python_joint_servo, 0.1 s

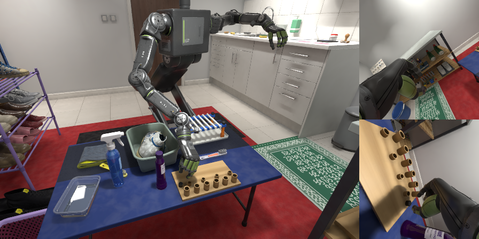R joints 25 36 -47 63 -3 -41 35, 537 -411 72, 4 -48 -88, 100 7 1, 15, tips 15 26 125, 15 68 126, 6 43 74, -10 40 66, -21 39 60. L joints 73 113 -74 121 119 -29 -28, 393 411 501, 36 -14 -92, -85 35 -39, 30, tips 15 -24 124, 21 -69 126, 4 -70 125, -13 -71 121, -27 -72 110. Torso joints 308. Base. Camera 980 -777 631, -70 54 -47, 61 79 0
right.servo_j([0.444, 0.631, -0.815, 1.102, -0.049, -0.715, 0.612])
right.gripper.move(0.015)
right.move_thumb(0.015, 0.026, 0.125)
right.move_index(0.015, 0.068, 0.126)
right.move_middle(0.006, 0.043, 0.074)
right.move_ring(-0.010, 0.040, 0.066)
right.move_little(-0.021, 0.039, 0.060)
left.servo_j([1.270, 1.969, -1.297, 2.111, 2.078, -0.503, -0.486])
left.gripper.move(0.030)
left.move_thumb(0.015, -0.024, 0.124)
left.move_index(0.021, -0.069, 0.126)
left.move_middle(0.004, -0.070, 0.125)
left.move_ring(-0.013, -0.071, 0.121)
left.move_little(-0.027, -0.072, 0.110)
torso.move(0.308)
base.move(0.000, 0.000, 0.000)

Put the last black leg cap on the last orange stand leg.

right.servo_j([0.446, 0.622, -0.817, 1.071, -0.054, -0.688, 0.611])
right.move_index(0.015, 0.067, 0.126)
right.move_middle(0.006, 0.044, 0.073)
left.servo_j([1.270, 1.968, -1.297, 2.110, 2.078, -0.503, -0.486])
left.gripper.move(0.031)
left.move_index(0.021, -0.070, 0.126)
left.move_middle(0.004, -0.070, 0.126)
